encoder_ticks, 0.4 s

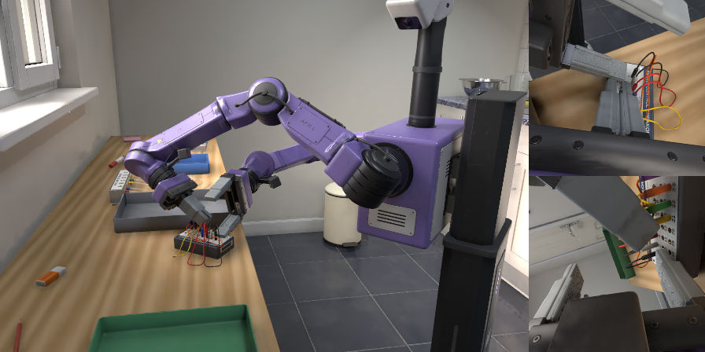R joints 83 -18 89 67 120 24 -138, 358 394 87, -16 95 -28, 0 -28 -96, 90. L joints 123 -4 -35 74 66 -142 29, 407 387 64, -81 -11 -57, -14 99 0, 4. Torso joints 570. Camera -269 1091 459, 56 -78 -29, -81 -58 0
2993,1847,3066,2813,3410,2325,475,90,3447,2003,1651,2888,2802,427,2375,4,570

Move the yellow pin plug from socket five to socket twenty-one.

2985,1834,3057,2788,3412,2346,468,94,3436,2002,1642,2878,2815,421,2374,19,569
